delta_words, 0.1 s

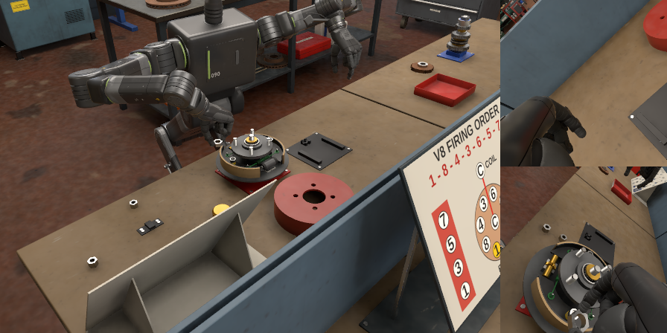R -110 659 1059, 0 100 0, 80 0 60, 10, tips 15 30 124, 15 64 125, 6 45 63, -10 43 56, -22 42 51. L 290 596 1362, 0 100 0, -57 0 82, 31, tips 15 -15 125, 15 -78 125, 6 -43 74, -10 -40 66, -22 -39 60. Base. Camera 1639, -1 58 81, 100 3 0

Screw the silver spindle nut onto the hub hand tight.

R right 44 up 11 away 26 ccw 10 close 10t501509498i501490497r500500500l501499501 L right 0 close 1t500500500i500500500m500500499r500499500l500500500 B500500500
